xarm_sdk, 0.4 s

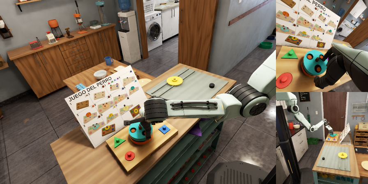R 629 254 1012, 7 6 -100, 50 -86 -2, 44, tips 20 12 147, 20 99 148, 8 52 89, -13 48 80. Base. Camera 388 665 1590, 42 -69 -59, -89 -43 -13
arm.set_servo_cartesian([628.6, 254.3, 1012.2, -178.8, -5.2, 30.1])
arm.set_gripper_position(324)
arm.move_thumb(19.8, 12.4, 146.6)
arm.move_index(19.9, 98.8, 147.7)
arm.move_middle(8.1, 52.1, 89.3)
arm.move_ring(-13.3, 48.4, 79.8)
base.move(0.0, 0.0, 0.0)

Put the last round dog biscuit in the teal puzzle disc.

arm.set_servo_cartesian([622.8, 251.9, 1021.6, -177.1, -2.7, 42.2])
arm.set_gripper_position(342)
arm.move_thumb(19.7, 11.4, 148.3)
arm.move_index(19.9, 101.3, 148.7)
arm.move_middle(8.1, 52.2, 88.9)
arm.move_ring(-13.3, 48.5, 79.2)
